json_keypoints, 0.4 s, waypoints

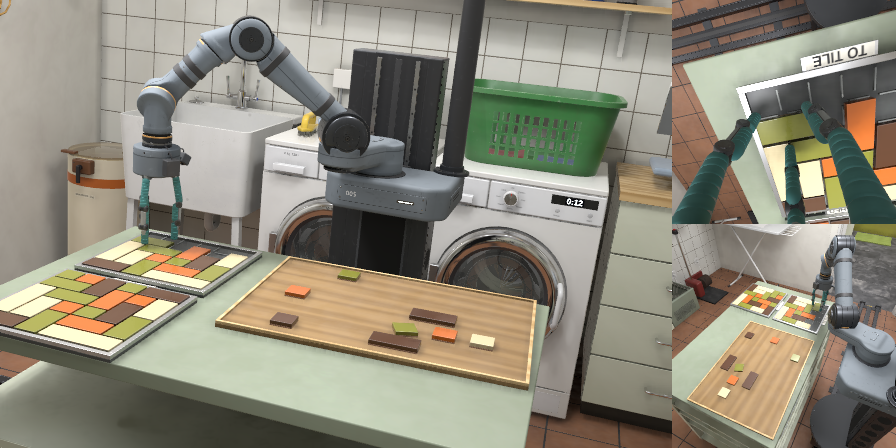R 391 -402 31, 0 1 -100, -50 87 0, 68. Camera 1891 456 573, -92 -27 -27, -31 95 9
{"arm": {"points": [391.3, -402.5, 151.4, 413.5, -440.1, 31.2, 369.3, -363.4, 31.6]}}

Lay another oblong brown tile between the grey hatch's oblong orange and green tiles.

{"arm": {"points": [408.0, -362.3, 173.6, 431.1, -401.6, 53.4, 385.1, -321.8, 53.8]}}
